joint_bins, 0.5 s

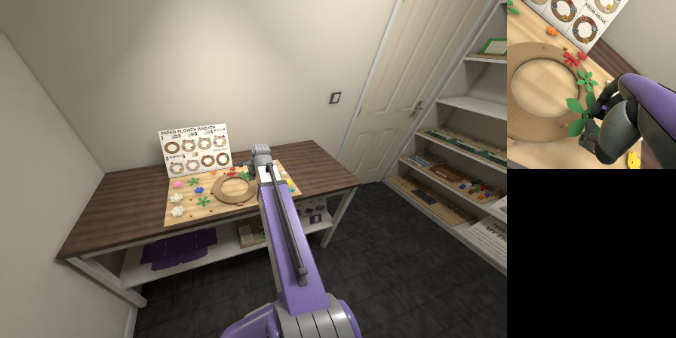R joints 13 102 60 3 -71 -5, 658 -112 144, -10 2 -100, 99 -14 -10, 0, tips 17 35 104, 19 60 104, 7 33 79, -8 29 71, -17 31 64. Torso joints 593. Base. Camera 35 138 735, 72 -30 -62, -38 -92 0

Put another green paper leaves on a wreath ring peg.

132 110 121 141 145 121 0 128 128 128 128 128 128 128 128 128 128 128 128 128 128 128 128 128 128 128
